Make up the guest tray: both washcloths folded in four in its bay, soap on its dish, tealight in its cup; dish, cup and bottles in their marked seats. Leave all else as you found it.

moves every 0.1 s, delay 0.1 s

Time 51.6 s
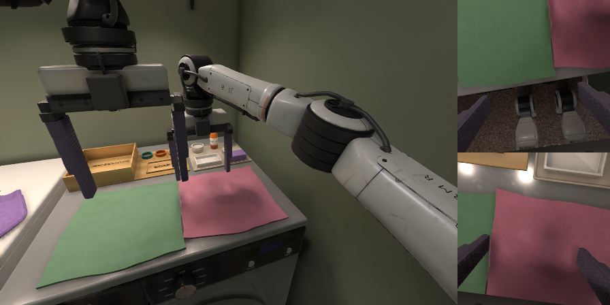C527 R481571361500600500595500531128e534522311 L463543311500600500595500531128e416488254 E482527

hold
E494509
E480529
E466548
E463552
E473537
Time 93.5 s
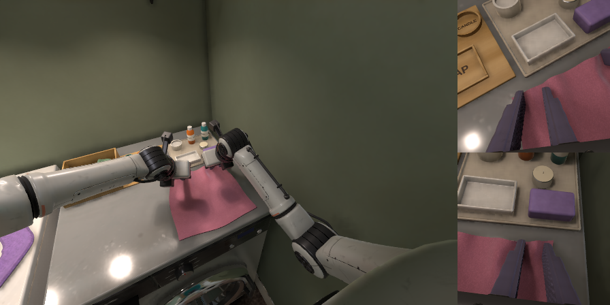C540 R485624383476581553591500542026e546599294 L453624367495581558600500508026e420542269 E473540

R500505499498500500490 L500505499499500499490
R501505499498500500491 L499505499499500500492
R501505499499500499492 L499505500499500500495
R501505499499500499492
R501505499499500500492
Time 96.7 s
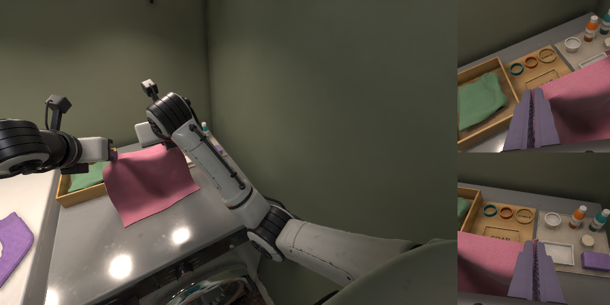C540 R449581368466568565589500546004e520587297 L416582351491568573599500513004e385517239 E473540

R488453499509499505500 L488453499510500502500
R497486488507499503500 L497484488507499501500
R508520477503499501500 L507517476
R515536470499497499500e524532482 L514534469499497500500
R518537465497495498500e526529483 L517537465497495499500
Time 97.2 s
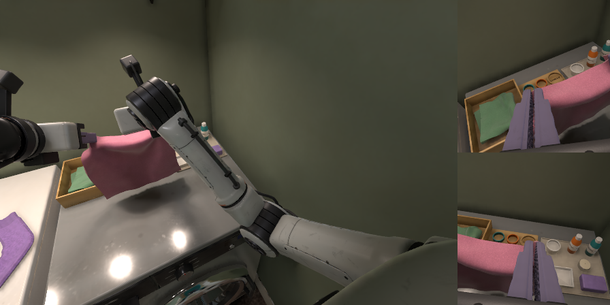C540 R446568363461556573588500547004e519586296 L413568346489557582599500514004e380516229 E473540

R519537463495494497500 L519537464495494499500
R519537463495494497500 L519536463494493499500
R519537463495493496500 L519535463494493499500e504509511
R518538465495493496500 L518536466495494499500
R512542477493495495500 L512542477493495499500
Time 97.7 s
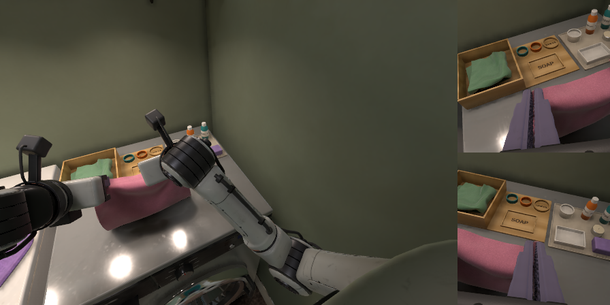C540 R456587343456563565583500556004e533601285 L423587326482563575597499524004e379523231 E473540

R504548491492496494500 L505547490490496498500
R497548506491498493500 L497547505489497497500
R492543515491499494500 L492543515490499496500
R490536517492499494500 L491538518490500497500
R492530516493499495500 L491531516492500497500
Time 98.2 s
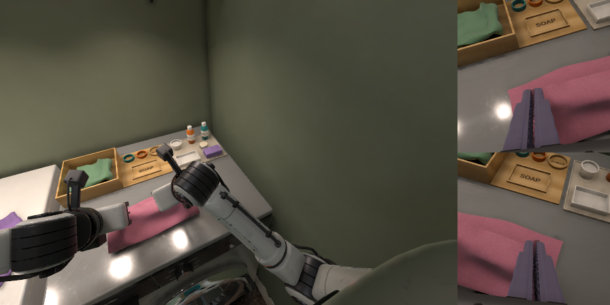C540 R457611340460576552579500561004e539605281 L424611323480575563595500530004e382532239 E473540

R496517510496500497500 L495517510495500498500
R499506503 L498505503
R500500499
hold
hold
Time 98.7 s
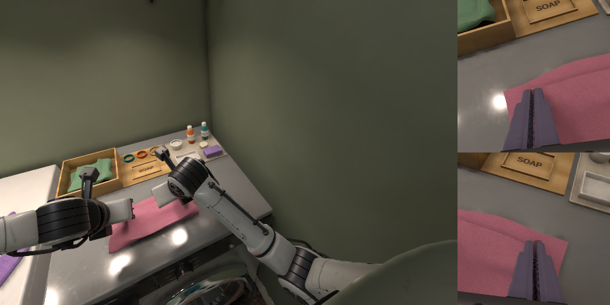C540 R455619345464581547579500561004e536603283 L422619328482581556595500530004e384534242 E473540

R494501508499499499500 L500501510499499500500
R489503515499498499500 L500503518498498499500e510499514
R490509513499498499500 L500509515e510501513
R495513507 L500513507
R498509502 L499509502
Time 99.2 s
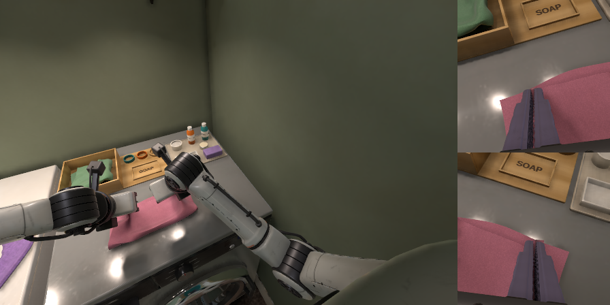C540 R452622349465582545578500562004e534601285 L422622333482582554595500531004e388535246 E473540

L499503501
hold
hold
R502502500499500500532 L498502499500500500540
R504502502 L496502498500500500540
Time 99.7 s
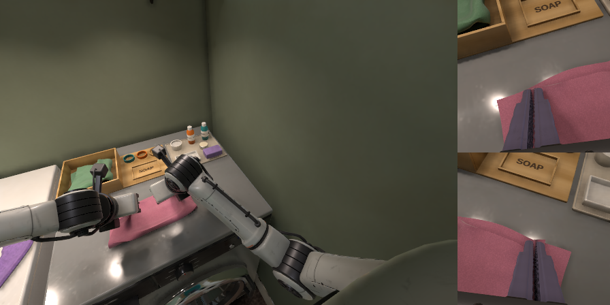C540 R451623350464582545578500562004e534601285 L422623333482582555595500531004e388536247 E473540

R508502504 L491502496500499500540
R512502506 L487502493499499500540
R514501507 L487501492499500500540
R514497507 L487498492
R511479502 L493486492
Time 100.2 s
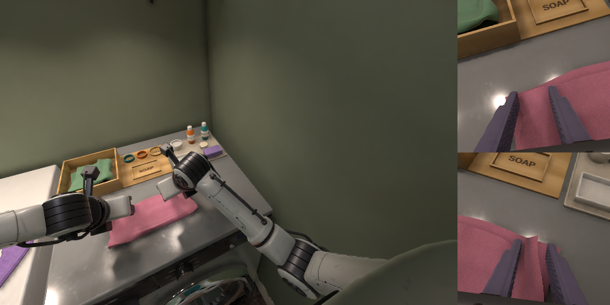C540 R456623352464582545578501562036e537602286 L418623331482582555595499531044e385535243 E473540

R511460499501501500500 L503474492500499500500
R519455504503503501500 L516474493500498500500
R529461512504505502500 L526483495500496500500
R535466518504506503500 L532491497500494501500
R536467521504506503500 L535496498500494501500
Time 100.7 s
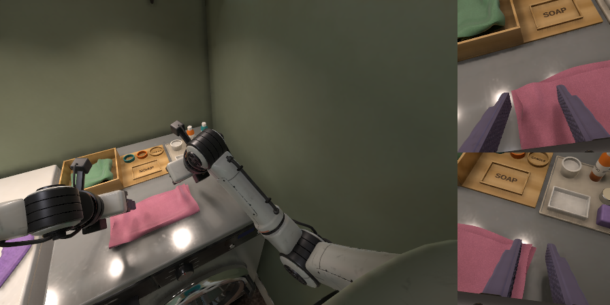C540 R466606355464579549581500559036e539600291 L422614327481582554594499534068e385530242 E473540

R537468521504506503500 L536498497500494500500
R537468521505506503500 L535497497500494500500
R538468521505506503500 L535497497500494500500
R535471519504506502500 L533498498500495500500
R521482512503504501500 L520499499
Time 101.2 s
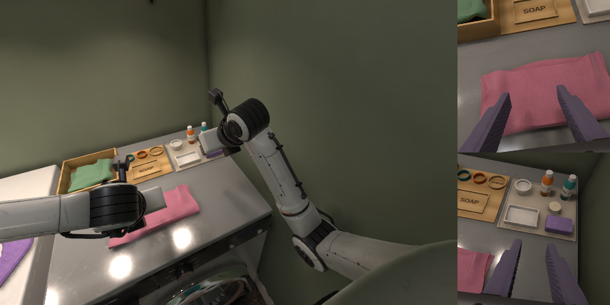C540 R486588366466573560587500550036e547597297 L441612326474582552589500545068e397531256 E473540

R507494504 L506500499500499500500
hold
hold
hold
hold
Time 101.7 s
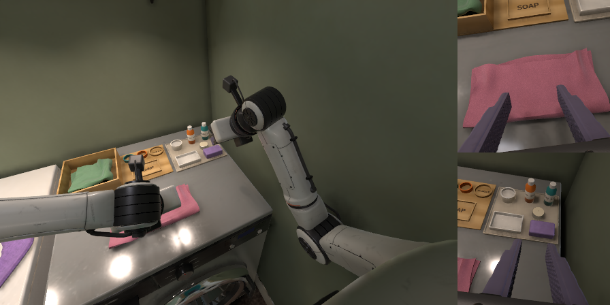C540 R492583369467571563588500547036e549596299 L446611325472582551588500548068e402532259 E473540

L496513509500501500500
L493526517500502500500
L493527516
L494520512
L495517510
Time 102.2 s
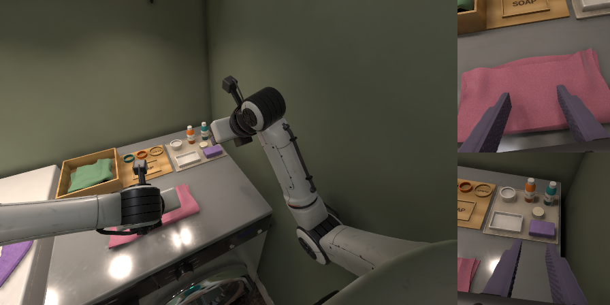C540 R492583369467571563588500547036e549596298 L444619330473582551589500546068e403536260 E473540

L495515510
L497510506
L498508501
hold
hold
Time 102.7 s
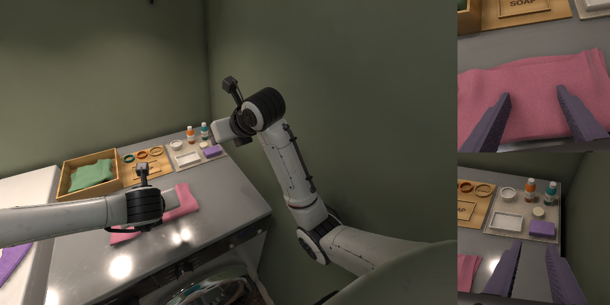C539 R492583369467571563588500547036e549596299 L442624335473581552589500546067e404540261 E473540

L498508500499500499490
L498508500499500499490
L499508499498500500490
L499508499
hold
L499508499499500499490
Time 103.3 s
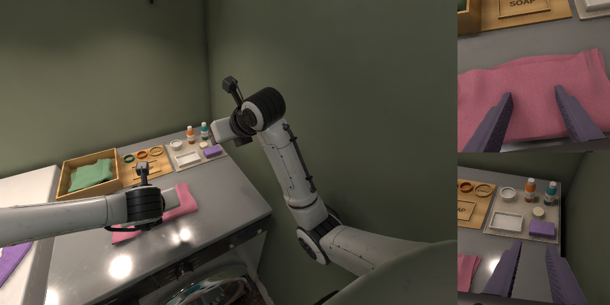C540 R492583369467571563588500547036e549596299 L442624335473581552589500546058e404539261 E473540

L498508499499500499490
L499508498499500500490
hold
hold
L499508498498500499490
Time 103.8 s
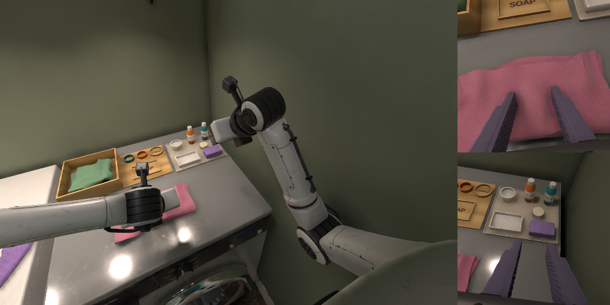C540 R492583369467571563588500547036e549596299 L442624335473581552589500546048e403540261 E473540

L499508498498500499490
L499508498498500499490
L499508498498500500490
L499508498499500500490
L500508498499499500490
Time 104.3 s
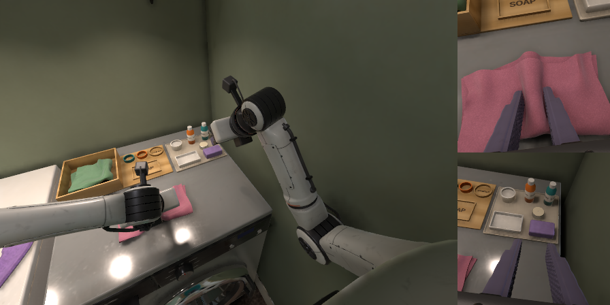C540 R492583369467571563588500547036e549596299 L442624335474581552589500546029e403539260 E473540

L500508498498499499490
L500508498498500499490
L499506498498500499492
L499495499498500500492
L499483500499500500493
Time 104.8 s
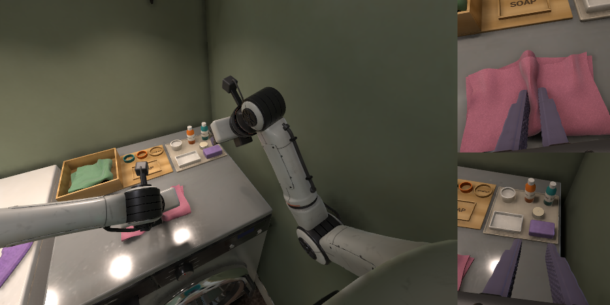C540 R492583369467571563588500547036e549596299 L442624335473581552589500546014e403539260 E473540

L499473502500500500493
L499471501500500500493
L499482501
L500494501500500500495
L500500500500500500495
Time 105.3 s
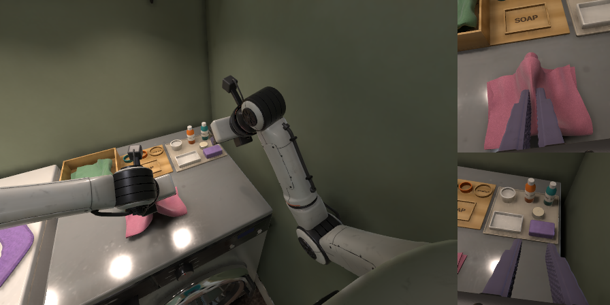C540 R492583369467571563588500547036e549596299 L442613335473582551589500546009e402533259 E473540

hold
hold
L492480506
L485460514501500500500
L483453519502500500500
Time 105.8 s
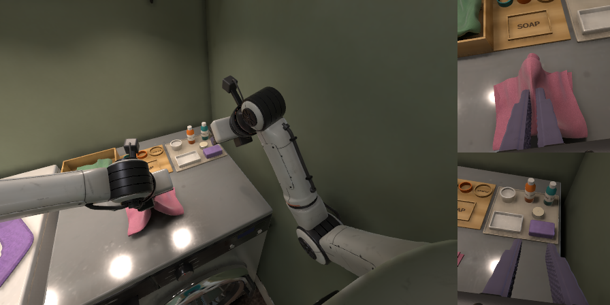C540 R492583369467571563588500547036e549596298 L439607337473581552589500546008e401531259 E473540

L481458522502499501500
L478469530502499502500
L475480538503500501500
L474490543503500501500
L473496544
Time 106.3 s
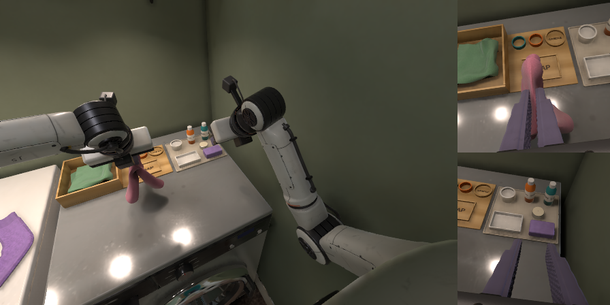C540 R492583369467571563588500547036e549596298 L427589353472579554588500547008e401523257 E473540

L474499545502501501500
L474499545503501501500
L470501541504500501500
L465505535
L459511519503500502500
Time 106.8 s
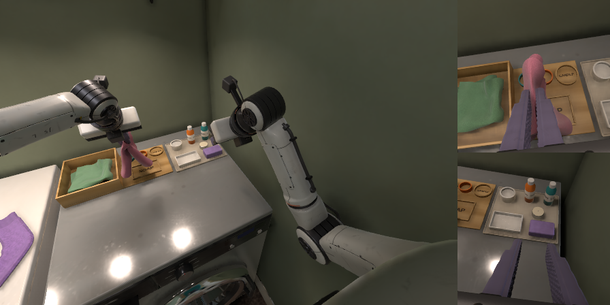C540 R492583369467571563589500547036e549596298 L412589376471577556589500546008e412529265 E473540

L455516502
L455519490
L458519483
L462519480499500499500
L464519479498500499500
